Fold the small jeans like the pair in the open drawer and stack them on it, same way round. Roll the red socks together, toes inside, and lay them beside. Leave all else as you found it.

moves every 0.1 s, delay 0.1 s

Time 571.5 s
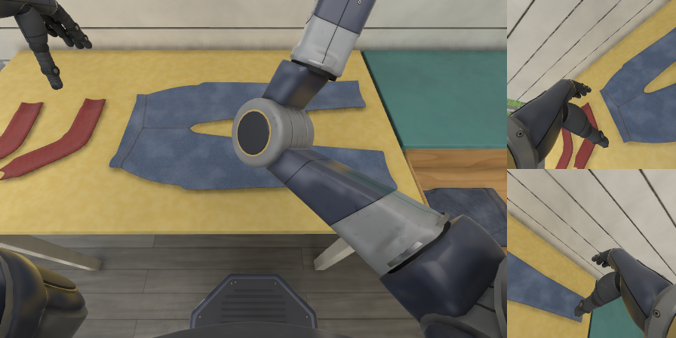C558 R532543383507595531494470595096t515488623i521606624m504606625r487607622l472604602e510565307 L417562345500600500500500400096t515512623i521394624m504394625r487393622l472396602e376556270 E500558

R493467520514494494500e530504517
R491473520512494494500e533505516
R489480520510493494500e536505515
R489490520507492494500e540505514
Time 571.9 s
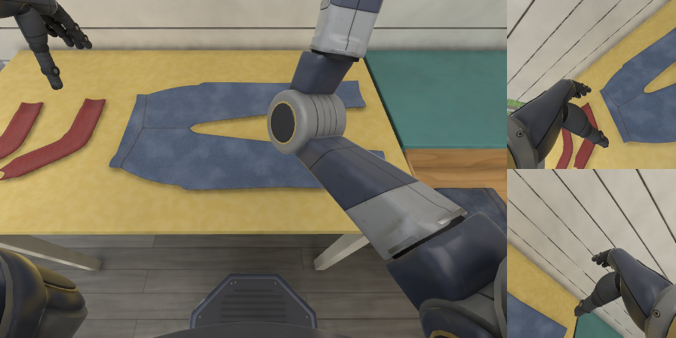C558 R529531391512588547484455588096t515488623i521606624m504606625r487607622l472604602e521566312 L417562345500600500500500400096t515512623i521394624m504394625r487393622l472396602e376556270 E500558

R490501520504492494500e542505512
R493513521501493495500e544506509
R498524522498494497500e545504507
R504534521495495498500e545503504
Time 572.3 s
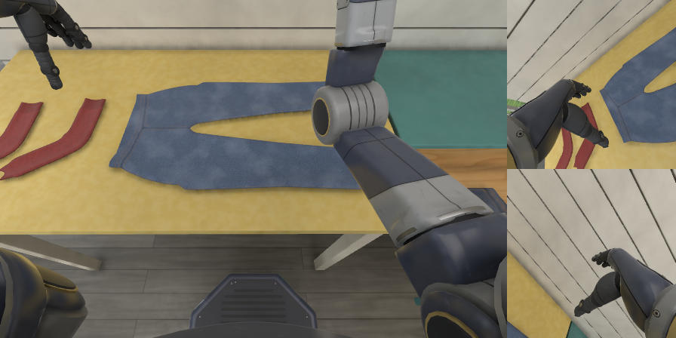C558 R524530401515583554470452583096t515488623i521606624m504606625r487607622l472604602e539567317 L417562345500600500500500400096t515512623i521394624m504394625r487393622l472396602e376556270 E500558

R511542520492497499500e544502501
R519548518490499501500e543502498
R527553515489501502500e541502496
R533555512488503503500e540501493
